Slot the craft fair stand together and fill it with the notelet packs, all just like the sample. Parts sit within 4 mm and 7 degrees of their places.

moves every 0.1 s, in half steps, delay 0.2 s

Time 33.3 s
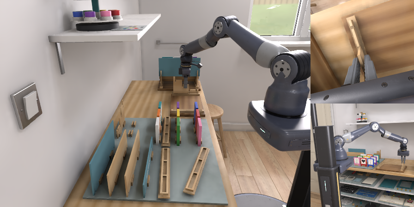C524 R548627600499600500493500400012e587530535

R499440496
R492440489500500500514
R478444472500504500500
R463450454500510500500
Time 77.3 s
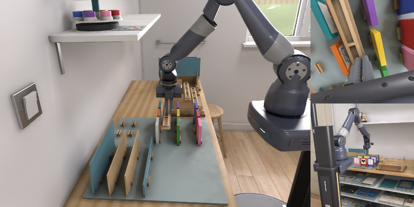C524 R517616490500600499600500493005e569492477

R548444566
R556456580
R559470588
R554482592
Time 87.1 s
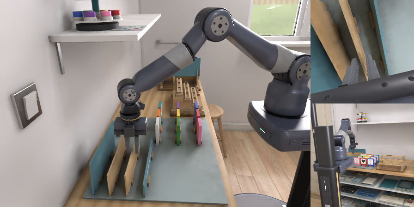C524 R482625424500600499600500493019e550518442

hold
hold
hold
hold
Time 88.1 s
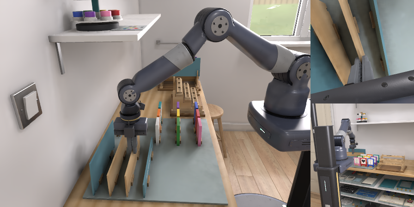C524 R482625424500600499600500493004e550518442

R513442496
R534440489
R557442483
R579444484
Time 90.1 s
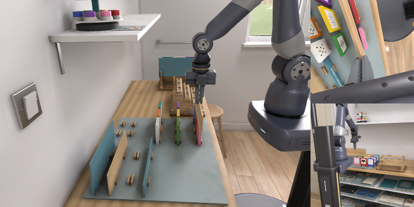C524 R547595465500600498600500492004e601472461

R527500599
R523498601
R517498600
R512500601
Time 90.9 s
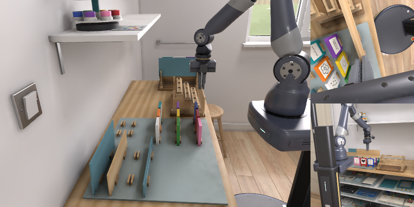C524 R555595508500600498600500492004e603473477

R492496602
R488496601
R484498601
R478500600
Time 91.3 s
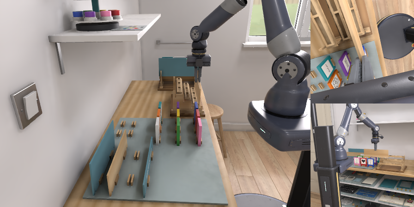C524 R554594531500600498600500493004e600478488

R475502597
R471506595
R469510592
R469514580
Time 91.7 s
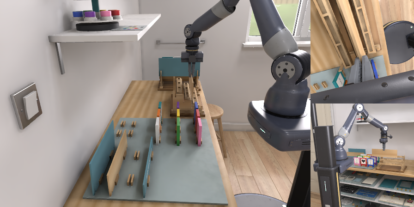C524 R549595553500600498600500493004e594485500

R474516563
R482518536
R491516517
R497512506
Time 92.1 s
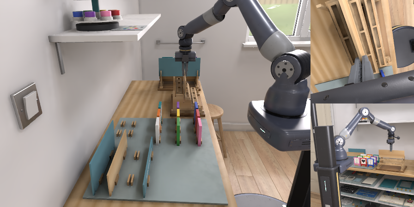C524 R542598568500600499600500493004e589496512

R500508500
hold
hold
hold
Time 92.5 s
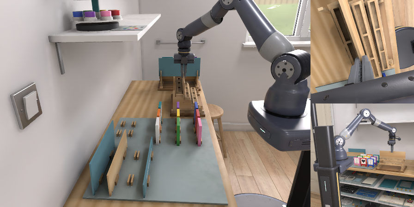C524 R541601570500600499600500493004e587499514

hold
hold
R501498496
R501498494
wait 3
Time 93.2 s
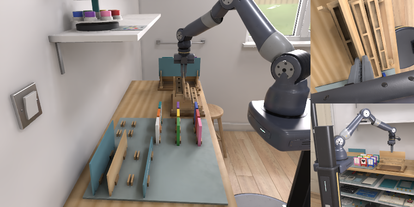C524 R541601569500600499600500493004e587499514

R500502500
R500506500
R498508500
R500508500
R500508500
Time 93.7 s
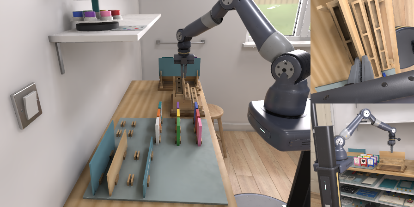C524 R541602569500600499600500493004e587499514

R500508498
R500508498
R500508498
R502510498
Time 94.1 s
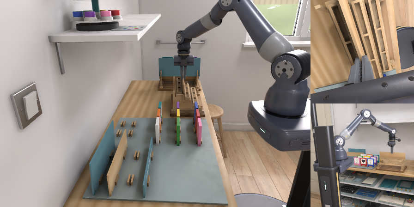C524 R541604570500600499600500492004e586500515

R502510498
R500510498
R500510498
R502512498
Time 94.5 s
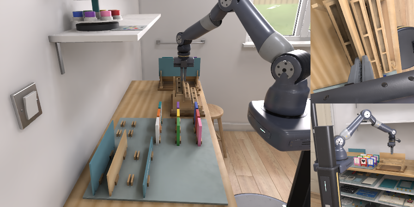C524 R541606570500600499600500492004e586501515

R502512498
R502510498
R500510498
R500510498
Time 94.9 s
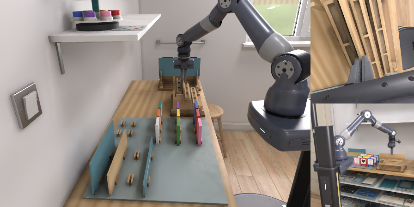C524 R541608570500600499600500492004e585502516

R502510500
R502508498
hold
hold
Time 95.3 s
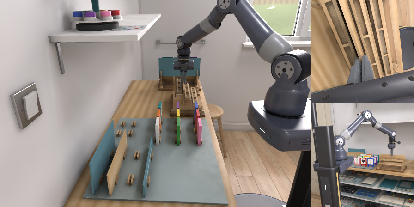C524 R541610569500600499600500493004e585503516

R502506498
R502508498502498500500
R502512498
R502516498
R502518498
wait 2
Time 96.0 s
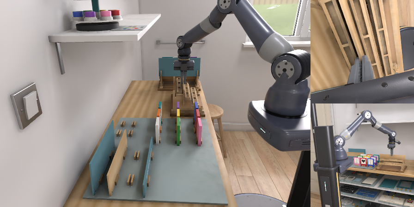C524 R541610569499600499600501493004e585503516

R502510498
R500504500500500498510
R500502500500500498509
hold
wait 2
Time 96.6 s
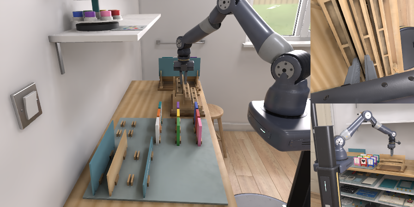C524 R541611570500600499600500493013e585504517

hold
R500480498
R500462498
R499458494
R496464485500500500506
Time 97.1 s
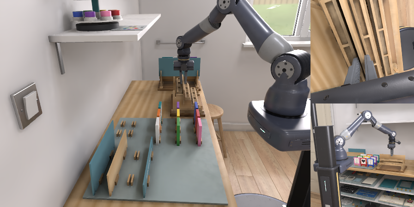C524 R541610570500600499600500493013e585503516

R483474465
R470480445
R462486423
R456490410
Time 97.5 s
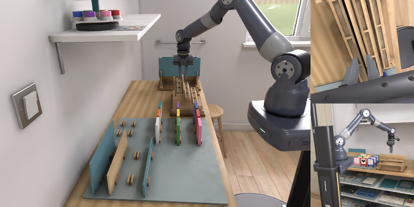C524 R539602566500600499600500493019e586498512

R451496403
R451502401
R449504401500500502500
R449506401
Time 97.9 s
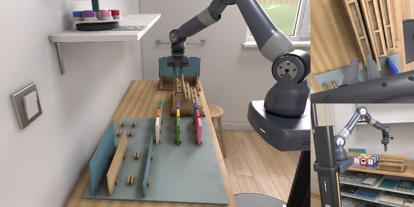C524 R530600548500600500600500493019e582493502

R451508401
R451510403
R453512403
R451514403
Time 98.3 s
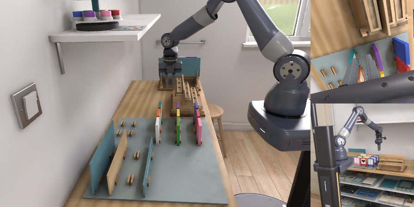C524 R519602526499600500600500493019e577492492

R451516403
R452516405
R453516403
R451516403
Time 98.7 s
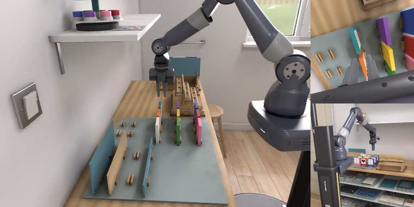C524 R508605504500600500600500493019e570493482

R451518403
R451516403
R451516403
R452516405
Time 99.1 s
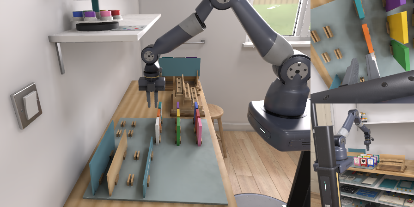C524 R497609483500600500600500493019e563498472

R451516403
R452516405
R453516403
R452514405
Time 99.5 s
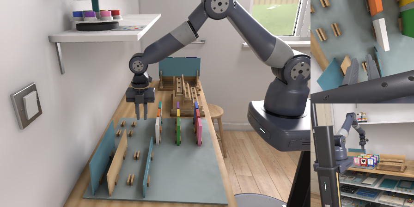C524 R487612461500600500600500493019e556505461

R451512403498500500500
R452510407
R458510418
R470508436
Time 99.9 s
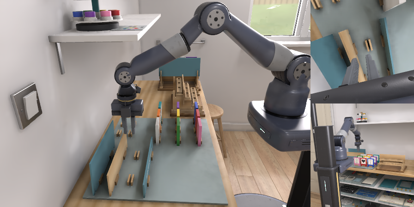C524 R476616440500600499600500493019e549516450

R482504463
R491502482
R497500493
hold
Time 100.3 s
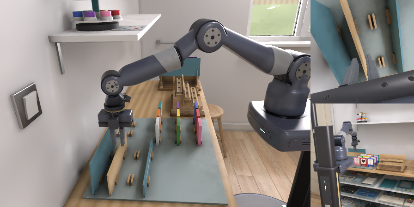C524 R469618426501600499600499493019e545527443

hold
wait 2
R502498502
R501498506
hold
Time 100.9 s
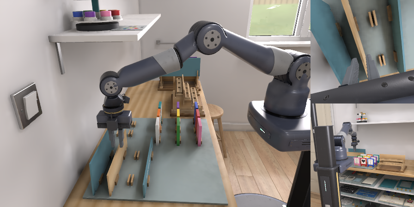C524 R468618424500600499600500493019e545528442

hold
hold
R502516500
R502532500
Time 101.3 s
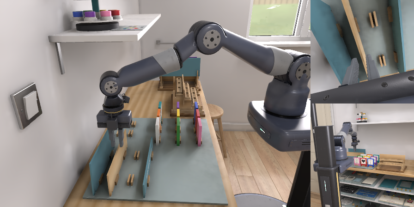C524 R468618425500600499600500493019e545528443

R502532500
R502518500
R502508502
R502502502
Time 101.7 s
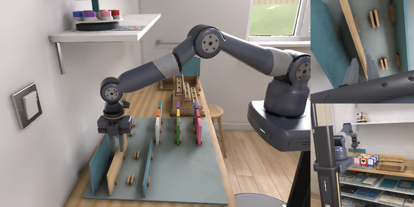C524 R468624425500600499600500493019e544531443

hold
R502498500500500502481
hold
hold
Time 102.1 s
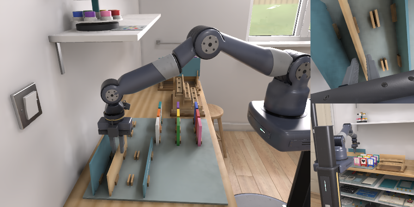C524 R468625425500600499600500493017e544532443

hold
hold
hold
R502478502
R502456500
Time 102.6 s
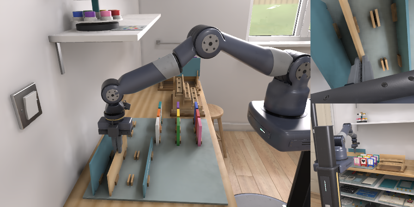C524 R468625425499600499600500493004e544531442

R507444497
R513446492
R528446476
R548448463
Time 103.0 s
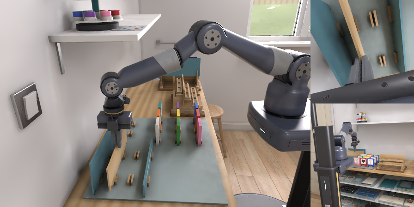C524 R469617425499600499600500493004e546527443

R573452461
R590454468
R603456486
R608460507500500498500
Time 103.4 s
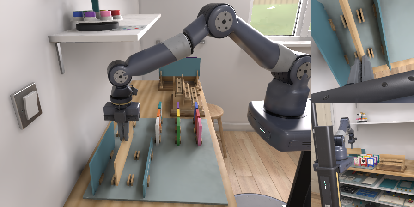C524 R478607418499600499600501493004e553513440

R605466529
R600470544
R592476557
R587480566
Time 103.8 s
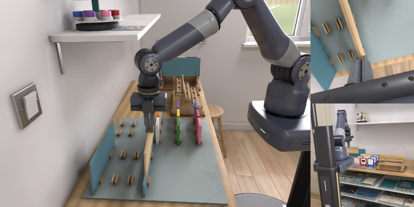C524 R501599418499600499600501493004e569494441

R581488576
R575494579
R572498582
R567500586
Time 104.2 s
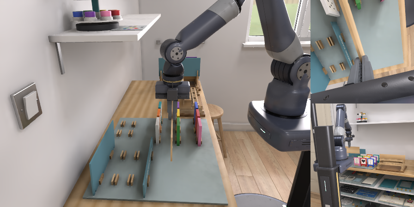C524 R519595432500600499600500493004e582482449

R563502589
R558500592
R554500594
R549498597
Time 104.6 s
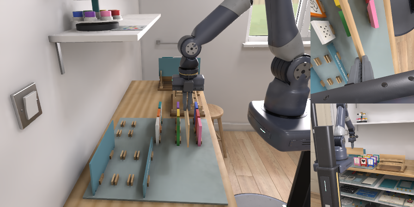C524 R534595451500600499600500493004e592476457

R546498596
R543498598
R539498601
R534498603
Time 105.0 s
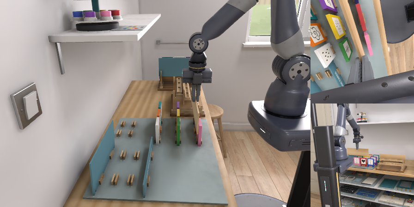C524 R544595472500600499600500493004e600473464

R530498604
R528498606
R524498607
R520498606
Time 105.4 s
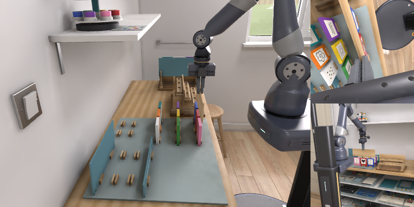C524 R552595494499600499600500493004e603473472

R515494610
R511490609
R507486608
R503486608
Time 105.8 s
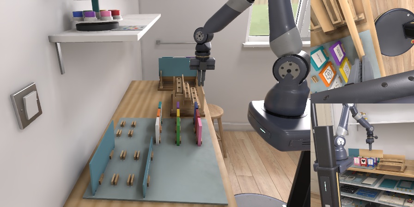C524 R556594517499600499600501493004e603475481

R499490609
R497498609
R491508606
R488518603
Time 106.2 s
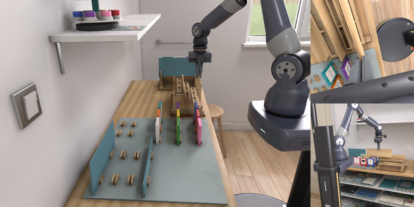C524 R557592541500600499600500493004e600479493

R486532589
R487546571
R489554543
R493556519
